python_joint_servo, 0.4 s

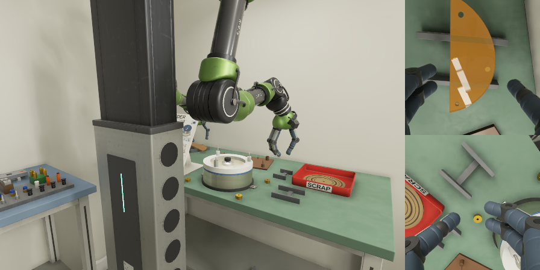R joints 0 -28 127 -26 -68 -137, 337 -266 163, 0 0 -100, -77 64 0, 30, tips 0 -24 145, 12 23 146, -12 23 146. L joints 19 29 50 34 -53 122, 656 366 76, -1 -1 -100, 91 -41 -1, 88, tips 0 53 146, 12 -52 147, -12 -52 147. Torso joints 826. Base. Camera -543 -542 409, 79 58 -20, 59 -81 -1
right.servo_j([0.006, -0.491, 2.221, -0.451, -1.193, -2.400])
right.gripper.move(0.030)
right.move_thumb(0.000, -0.024, 0.145)
right.move_index(0.012, 0.023, 0.146)
right.move_middle(-0.012, 0.023, 0.146)
left.servo_j([0.329, 0.500, 0.869, 0.590, -0.922, 2.133])
left.gripper.move(0.088)
left.move_thumb(0.000, 0.053, 0.146)
left.move_index(0.012, -0.052, 0.147)
left.move_middle(-0.012, -0.052, 0.147)
torso.move(0.826)
base.move(0.000, 0.000, 0.000)

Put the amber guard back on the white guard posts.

right.servo_j([0.005, -0.491, 2.221, -0.451, -1.194, -2.399])
left.servo_j([0.330, 0.503, 0.852, 0.598, -0.906, 2.118])
